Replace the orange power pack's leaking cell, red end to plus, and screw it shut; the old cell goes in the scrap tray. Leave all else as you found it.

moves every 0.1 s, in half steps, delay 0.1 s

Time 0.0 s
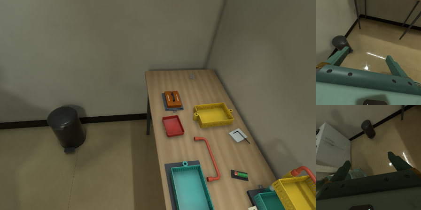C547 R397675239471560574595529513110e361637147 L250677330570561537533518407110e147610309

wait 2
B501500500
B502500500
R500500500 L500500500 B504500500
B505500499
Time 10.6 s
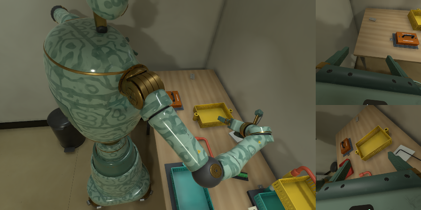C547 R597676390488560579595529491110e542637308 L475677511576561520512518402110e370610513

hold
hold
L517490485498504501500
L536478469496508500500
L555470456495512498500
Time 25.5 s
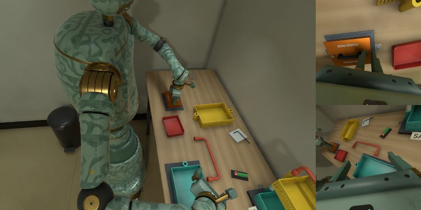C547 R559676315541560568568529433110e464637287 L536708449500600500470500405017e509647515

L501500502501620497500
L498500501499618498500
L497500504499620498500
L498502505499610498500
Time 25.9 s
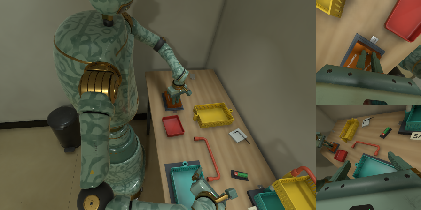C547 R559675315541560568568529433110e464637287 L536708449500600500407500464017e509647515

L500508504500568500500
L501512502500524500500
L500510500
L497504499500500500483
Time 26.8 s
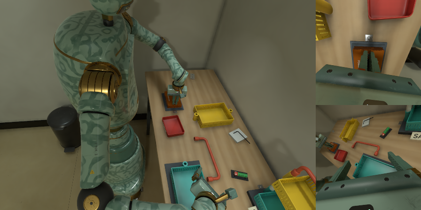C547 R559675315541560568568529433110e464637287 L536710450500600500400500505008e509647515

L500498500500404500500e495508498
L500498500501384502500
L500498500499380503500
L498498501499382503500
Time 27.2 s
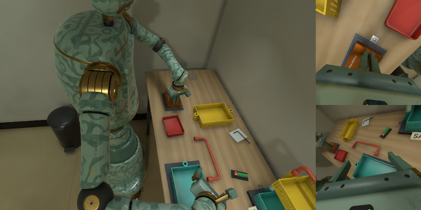C547 R559675315541560568568529433110e464637287 L536710450500600500414500449008e508648515

L498498501501382502500
L498498501501380502500e494508496
L498500501501378502500
L498500501501380502500
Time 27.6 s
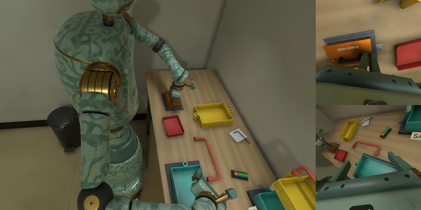C547 R559675315541560568568529433110e464637287 L536710450500600500486500401008e507649515

L498498501499382503500
L499498498499380503500
L499498498501378502500
L496498497501378502500e494510496
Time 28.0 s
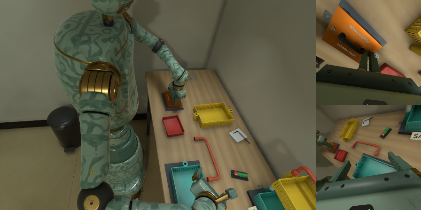C547 R559676315541560568568529433110e464637287 L537710450500600500568500427007e507649515

L497498499500380500500
L500498500498380501500
L500498500499380503500
L500498500499380503500
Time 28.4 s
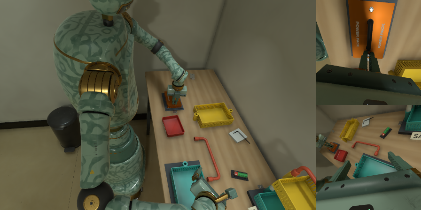C547 R559675315541560568568529433110e464637287 L536710450500600500600500508007e505651514

L499498498501380502500
L500498500500380500500e494508496
L500498500498380501500
L498500501499378503500
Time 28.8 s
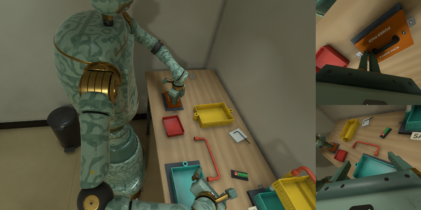C547 R559675315541560568568529433110e464637287 L536710450500600500556500583008e505652514

L498500501499378503500
L498500501501380502500
L500500500501380502500
L500500500499380503500e492510497
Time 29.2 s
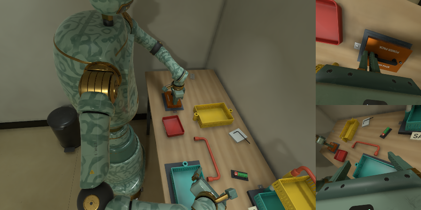C547 R559675315541560568568529433110e464637287 L536710450500600500470500595007e504653514

L498500501498388501500
L498500501500430500500
L498500501500474500500
hold
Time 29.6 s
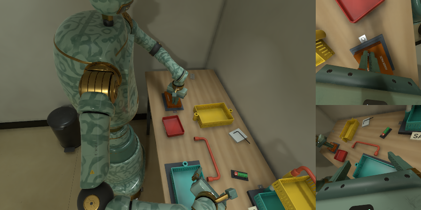C547 R559675315541560568568529433110e464637287 L536710450500600500413500550007e503654513

hold
L500500500500500500510
hold
hold
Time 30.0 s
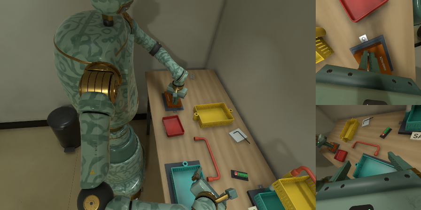C547 R559675315541560568568529433110e464637287 L536710450500600500412500548017e503654513

hold
L500498500500510500500
L499496498500550500500
L500492496500594500500
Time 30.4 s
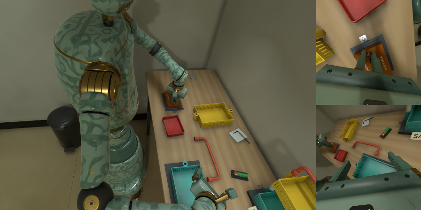C547 R559675315541560568568529433110e464637287 L536710450500600500416500554017e503654513

L500490496501614497500
L504490498500618496500
L509494500498622496500e503496501
L512496503498622496500e502498499
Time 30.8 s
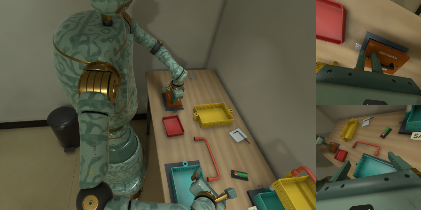C547 R558675315542560568568529433110e464637287 L535708449500600500484500599017e505652514

L503498501501620497500e502498499
L498496501501620497500
L500498500499620498500
L500500500499620498500
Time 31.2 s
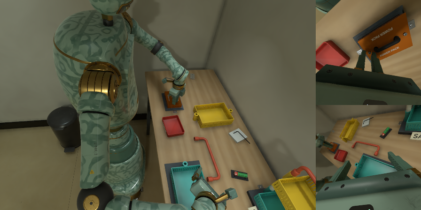C547 R559675315541560568568529433110e464637287 L536707449500600500568500574017e506651514

L500500500501620497500
L500498500501620497500e502500499
L500498500499622498500
L498500501499620498500
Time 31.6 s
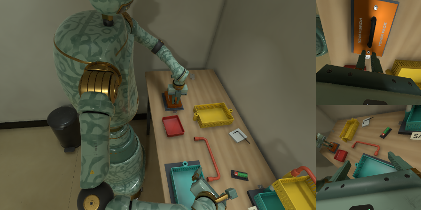C547 R559676315541560568568529433110e464637287 L536708449500600500600500493017e506651514

L498500501501620497500
L500500500501620497500
L500498500499620498500
L500500500500620500500e500502500
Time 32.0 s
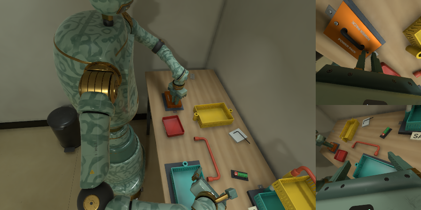C547 R559675315541560568568529433110e464637287 L536708449500600500557500418017e507650514

L500500500499620498500
L498500501499620498500
L498498501501620497500
L500498500501620497500
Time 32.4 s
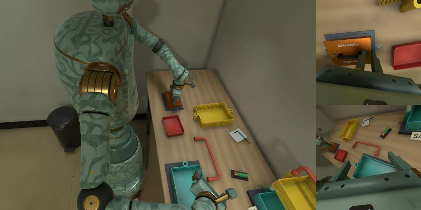C547 R559675315541560568568529433110e464637287 L536708449500600500471500404017e507650514

L501498502499618498500
L499500503499618498500
L499502503499620498500e496502502
L500504504499612498500
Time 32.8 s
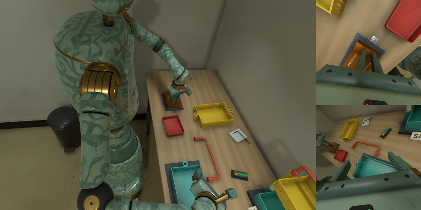C547 R559675315541560568568529433110e464637287 L536708449500600500407500463017e508648515

L499508503500570500500
L499512503
L498510501500504500500
L498504501500500500483
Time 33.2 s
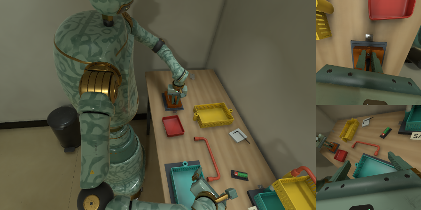C547 R559676315541560568568529433110e464637287 L536710450500600500400500504017e507649515

hold
L500498500
hold
L500498500500492500500
L500498500500450500500
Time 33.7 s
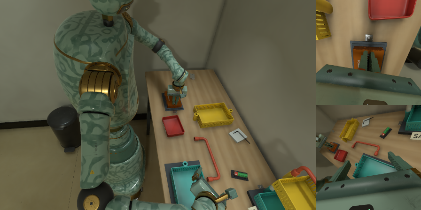C547 R559675315541560568568529433110e464637287 L536710450500600500400500504008e507649515

L500498500500404500500
L498498501501384502500e493508499
L498498501501380502500
L498498501501380502500
